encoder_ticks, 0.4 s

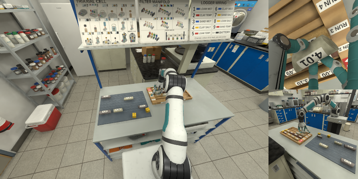R joints 20 52 66 0 62 -26, 696 -234 955, -1 0 -100, 99 11 -1, 32, tips 0 -27 146, 95 -31 143, 13 19 145, -14 19 146, -89 -29 145. Torso joints 711. Base. Camera 25 170 1664, 72 -14 -68, -18 -98 0
2279,2640,2801,2050,2754,1747,32,0,-27,146,95,-31,143,13,19,145,-14,19,146,-89,-29,145,711,0,0,2048

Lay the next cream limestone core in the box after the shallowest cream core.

2301,2655,2774,2052,2762,1806,17,0,-2,132,99,-32,140,12,0,137,-9,-3,135,-90,-29,145,711,0,0,2048
